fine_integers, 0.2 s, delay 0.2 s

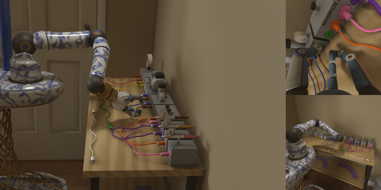R 602 -176 42, 80 19 -57, -56 -12 -82, 14, tips 0 -32 146, -2 9 146, 1 -4 140. Base. Camera 421 -1585 660, 13 93 -35, 99 -11 6
60225,-17579,4248,-17799,14261,-7285,1401,0,-3180,14621,-152,930,14602,63,-375,13961,0,0,0

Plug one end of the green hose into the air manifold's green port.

60220,-17586,4248,-17794,14267,-7289,2302,0,-3241,14542,1190,657,14676,-1159,633,14707,-9,-1,-1
